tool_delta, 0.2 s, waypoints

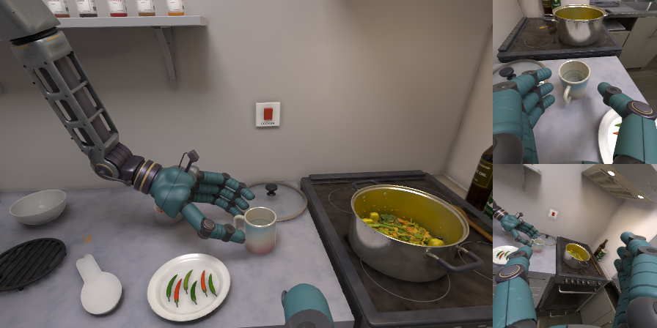R 143 127 107, 18 7 98, 90 -42 -14, 202, tips 0 -119 232, 37 116 235, 0 116 235, -37 116 235. L -31 459 614, 88 46 -6, -6 -1 -100, 106, tips 0 70 232, 37 -65 235, 0 -65 235, -37 -65 235. Camera 527, -1 44 90, 100 2 0

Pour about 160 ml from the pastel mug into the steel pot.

R500500500500500500500 L492499538501500500492t500496500i500505500m500505500r500505500
